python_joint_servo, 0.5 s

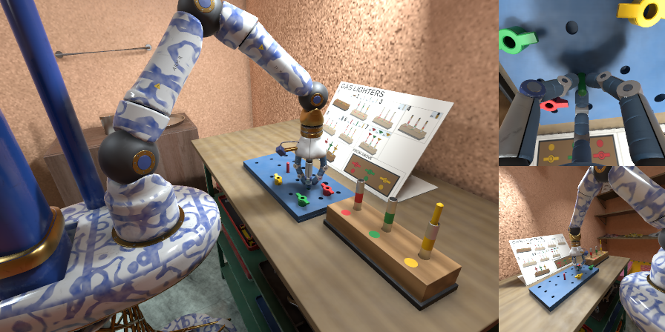R joints -29 37 -34 106 28 46 -71, 513 19 48, 0 1 -100, 64 77 0, 11, tips 0 -13 146, 12 7 146, -12 7 146. Torso joints 527. Base. Camera 102 -544 456, 33 83 -45, 92 -40 -6
arm.servo_j([-0.501, 0.637, -0.601, 1.850, 0.494, 0.806, -1.241])
arm.gripper.move(0.011)
arm.move_thumb(0.000, -0.013, 0.146)
arm.move_index(0.012, 0.007, 0.146)
arm.move_middle(-0.012, 0.007, 0.146)
torso.move(0.527)
base.move(0.000, 0.000, 0.000)

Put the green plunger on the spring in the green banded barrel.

arm.servo_j([-0.508, 0.618, -0.613, 1.843, 0.477, 0.829, -1.230])
arm.gripper.move(0.000)
arm.move_thumb(0.000, -0.005, 0.144)
arm.move_index(0.003, 0.002, 0.142)
arm.move_middle(-0.005, 0.002, 0.142)
